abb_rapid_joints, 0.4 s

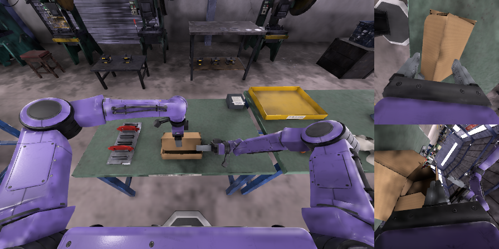R joints 96 34 30 92 -150 77 47, 452 -59 131, -2 100 0, -69 -1 72, 2. L joints 104 24 71 98 -54 -89 8, 484 41 184, 4 0 -100, 100 2 4, 81. Torso joints 816. Base. Head 0 50. Camera 127 0 708, 64 0 -77, 0 -100 0
T_ROB_R: MoveAbsJ [95.5,33.9,29.9,91.9,-149.6,76.5,46.9], vmax, fine, tool0;
T_ROB_R: g_MoveTo 1.8;
T_ROB_L: MoveAbsJ [104.3,23.8,71.0,97.9,-54.3,-89.2,8.3], vmax, fine, tool0;
T_ROB_L: g_MoveTo 81.1;
Set_torso [816.1];
Set_base [0.0,0.0,0.0];
Set_head [0.1,50.0];

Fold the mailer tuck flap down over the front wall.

T_ROB_R: MoveAbsJ [95.4,33.9,30.0,91.7,-149.8,76.7,46.8], vmax, fine, tool0;
T_ROB_R: g_MoveTo 0.3;
T_ROB_L: MoveAbsJ [101.3,22.7,69.0,96.6,-58.3,-85.6,6.6], vmax, fine, tool0;
T_ROB_L: g_MoveTo 69.8;
Set_base [-0.2,0.0,0.0];
Set_head [0.2,50.0];
